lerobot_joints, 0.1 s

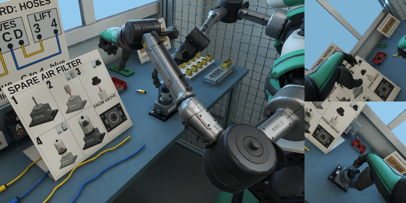R joints 107 17 -94 108 61 -91 98, 472 53 120, 1 1 -100, 99 -12 1, 46, tips 15 15 124, 24 76 126, 6 76 125, -10 41 57, -22 41 52. L joints 93 73 -60 110 91 -53 -3, 559 233 292, 41 -13 -90, -70 59 -40, 50, tips 15 -14 125, 23 -79 126, 6 -79 125, -10 -40 66, -21 -39 59. Torso joints 230. Base. Camera 158 839 627, 35 -75 -56, -91 -42 -1
{"right_j1.pos": 107.5, "right_j2.pos": 17.1, "right_j3.pos": -93.9, "right_j4.pos": 107.5, "right_j5.pos": 61.1, "right_j6.pos": -90.6, "right_j7.pos": 98.1, "right_grip.pos": 48, "right_thumb_x.pos": 15.4, "right_thumb_y.pos": 15.3, "right_thumb_z.pos": 124.4, "right_index_x.pos": 24.2, "right_index_y.pos": 75.7, "right_index_z.pos": 125.6, "right_middle_x.pos": 6.4, "right_middle_y.pos": 76.2, "right_middle_z.pos": 125.4, "right_ring_x.pos": -9.7, "right_ring_y.pos": 41.1, "right_ring_z.pos": 57.3, "right_little_x.pos": -21.6, "right_little_y.pos": 41.0, "right_little_z.pos": 52.1, "left_j1.pos": 92.8, "left_j2.pos": 72.9, "left_j3.pos": -60.0, "left_j4.pos": 109.6, "left_j5.pos": 90.7, "left_j6.pos": -53.0, "left_j7.pos": -3.0, "left_grip.pos": 52, "left_thumb_x.pos": 15.2, "left_thumb_y.pos": -14.1, "left_thumb_z.pos": 124.7, "left_index_x.pos": 23.2, "left_index_y.pos": -79.3, "left_index_z.pos": 125.7, "left_middle_x.pos": 6.4, "left_middle_y.pos": -79.3, "left_middle_z.pos": 125.2, "left_ring_x.pos": -10.2, "left_ring_y.pos": -40.3, "left_ring_z.pos": 65.8, "left_little_x.pos": -21.2, "left_little_y.pos": -39.5, "left_little_z.pos": 59.4, "t1.pos": 230.0, "forward.pos": 0.0, "left.pos": 0.0, "turn_left.pos": 0.0}

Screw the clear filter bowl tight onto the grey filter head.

{"right_j1.pos": 107.5, "right_j2.pos": 10.4, "right_j3.pos": -93.8, "right_j4.pos": 101.4, "right_j5.pos": 63.9, "right_j6.pos": -102.0, "right_j7.pos": 113.5, "right_grip.pos": 32, "right_thumb_x.pos": 16.8, "right_thumb_y.pos": 38.2, "right_thumb_z.pos": 119.5, "right_index_x.pos": 23.0, "right_index_y.pos": 62.7, "right_index_z.pos": 122.4, "right_middle_x.pos": 6.0, "right_middle_y.pos": 63.1, "right_middle_z.pos": 121.4, "right_ring_x.pos": -10.6, "right_ring_y.pos": 41.8, "right_ring_z.pos": 55.9, "right_little_x.pos": -21.5, "right_little_y.pos": 41.7, "right_little_z.pos": 50.8, "left_j1.pos": 92.8, "left_j2.pos": 72.9, "left_j3.pos": -60.0, "left_j4.pos": 109.7, "left_j5.pos": 90.6, "left_j6.pos": -53.0, "left_j7.pos": -2.8, "left_grip.pos": 52, "left_thumb_x.pos": 15.4, "left_thumb_y.pos": -14.2, "left_thumb_z.pos": 124.8, "left_index_x.pos": 23.2, "left_index_y.pos": -79.4, "left_index_z.pos": 125.7, "left_middle_x.pos": 6.4, "left_middle_y.pos": -78.7, "left_middle_z.pos": 125.2, "left_ring_x.pos": -10.3, "left_ring_y.pos": -40.2, "left_ring_z.pos": 65.4, "left_little_x.pos": -21.7, "left_little_y.pos": -39.6, "left_little_z.pos": 59.0, "t1.pos": 229.8, "forward.pos": 0.0, "left.pos": 0.0, "turn_left.pos": 0.0}
